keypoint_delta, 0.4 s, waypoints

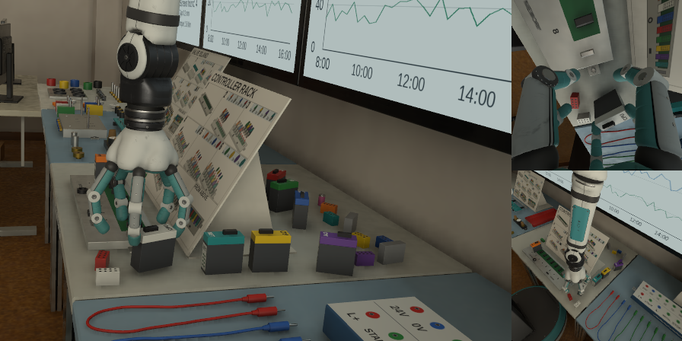R -150 318 899, 0 100 0, 65 0 -76, 97, tips 0 -53 147, 50 -16 147, 35 46 147, -35 46 147, -51 -16 147. Base. Camera 1160, 2 24 97, 100 -9 0

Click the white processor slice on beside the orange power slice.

R501483501509500488489500511t500500500i500500500m490497499r510497499l500500500 B500500500
